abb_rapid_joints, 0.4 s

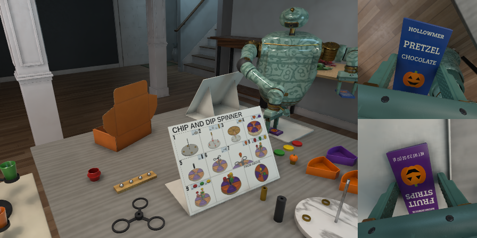R joints 92 11 -108 58 117 -82 17, 594 -94 17, 0 0 -100, 81 -59 0, 66. L joints 77 74 -61 136 133 -123 104, 357 298 189, 0 -1 -100, 1 -100 1, 64. Torso joints 272. Base. Camera 1950 -237 617, -89 -25 -39, -27 96 -1
T_ROB_R: MoveAbsJ [92.1,11.1,-108.0,58.3,117.0,-81.7,17.2], vmax, fine, tool0;
T_ROB_R: g_MoveTo 65.9;
T_ROB_L: MoveAbsJ [77.5,73.8,-61.0,136.3,133.2,-122.7,103.8], vmax, fine, tool0;
T_ROB_L: g_MoveTo 64.5;
Set_torso [272.1];
Set_base [0.0,0.0,0.0];

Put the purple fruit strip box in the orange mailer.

T_ROB_R: MoveAbsJ [91.9,11.2,-108.1,58.3,116.8,-81.5,17.1], vmax, fine, tool0;
T_ROB_R: g_MoveTo 44.9;
T_ROB_L: MoveAbsJ [77.5,73.7,-61.0,136.2,133.3,-122.7,103.8], vmax, fine, tool0;
T_ROB_L: g_MoveTo 55.1;
Set_base [-0.1,-0.1,0.0];
